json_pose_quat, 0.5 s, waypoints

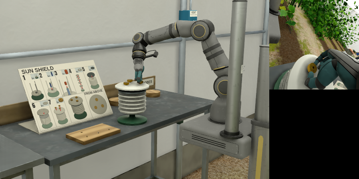R 399 199 1027, 0 0 -100, -55 83 0, 13, tips 14 21 90, 15 55 91, 6 37 62. Base. Camera -687 1349 1355, 68 -70 -22, -72 -70 0
{"arm": {"position": [0.399, 0.199, 1.027], "rotation": [0.001, 0.289, -0.957, 0.001], "gripper": 0.013, "thumb": [0.014, 0.021, 0.090], "index": [0.015, 0.055, 0.091], "middle": [0.006, 0.037, 0.062]}, "base": [0.000, 0.000, 0.000]}

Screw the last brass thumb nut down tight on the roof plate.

{"arm": {"position": [0.399, 0.195, 1.027], "rotation": [0.002, -0.290, -0.957, 0.003], "gripper": 0.000, "thumb": [0.015, 0.028, 0.088], "index": [0.016, 0.048, 0.089], "middle": [0.006, 0.037, 0.057]}}
